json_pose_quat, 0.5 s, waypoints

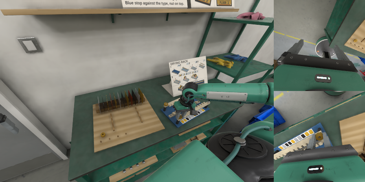R 342 -501 85, 0 1 -100, 37 93 0, 25. L 553 287 264, 0 0 -100, 0 -100 0, 110. Base. Head -32 38. Camera 127 -47 625, 67 -41 -62, -53 -85 0
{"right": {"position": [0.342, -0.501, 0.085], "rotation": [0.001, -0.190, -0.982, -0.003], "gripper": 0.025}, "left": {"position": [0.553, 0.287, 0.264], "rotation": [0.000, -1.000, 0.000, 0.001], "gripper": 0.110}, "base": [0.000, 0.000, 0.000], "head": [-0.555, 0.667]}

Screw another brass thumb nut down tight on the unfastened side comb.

{"right": {"position": [0.342, -0.500, 0.084], "rotation": [0.000, -0.686, -0.728, -0.003], "gripper": 0.014}, "left": {"position": [0.553, 0.288, 0.264], "rotation": [0.000, -1.000, 0.000, 0.000]}}
